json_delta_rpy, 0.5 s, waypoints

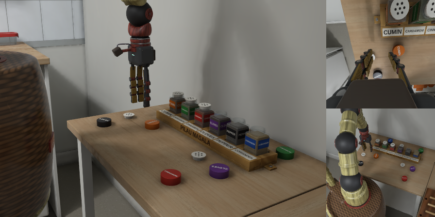R 443 387 77, 2 0 -100, 36 -93 1, 53. Base. Camera 325 -761 416, 16 94 -31, 99 -16 1

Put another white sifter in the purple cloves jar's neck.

{"arm": {"position": {"x": -45.3, "y": 37.5, "z": -27.1}, "rotation": {"roll": 0.2, "pitch": 0.9, "yaw": 0.0}}, "base": {"forward": 0.1, "left": 0.1, "turn_left": 0.0}}
